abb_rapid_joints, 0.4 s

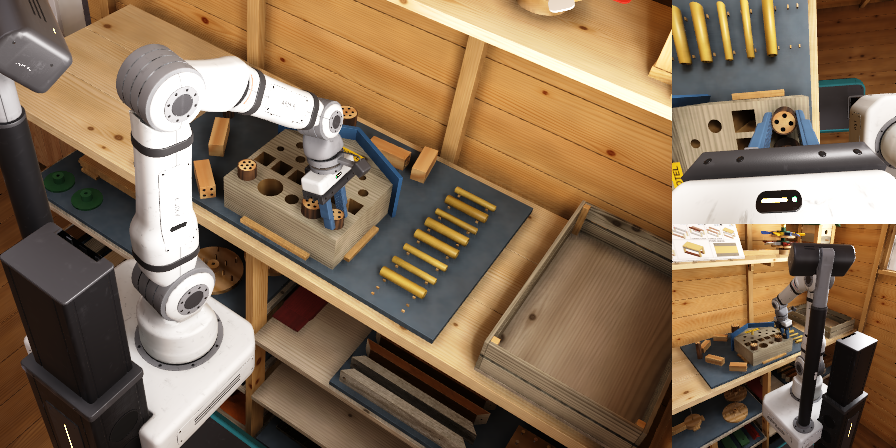R joints 11 -4 132 -19 50 90, 382 -120 998, 1 -26 -97, -100 -2 -1, 32. Torso joints 441. Base. Camera -523 -658 2049, 60 36 -71, 58 -81 9
MoveAbsJ [11.1,-3.7,131.9,-19.2,49.9,90.3], vmax, fine, tool0;
g_MoveTo 32.4;
Set_torso [440.9];
Set_base [0.0,0.0,0.0];

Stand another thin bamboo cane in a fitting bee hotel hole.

MoveAbsJ [11.1,-4.1,131.6,-19.0,50.5,90.0], vmax, fine, tool0;
g_MoveTo 47.4;
Set_base [-0.2,0.0,0.0];
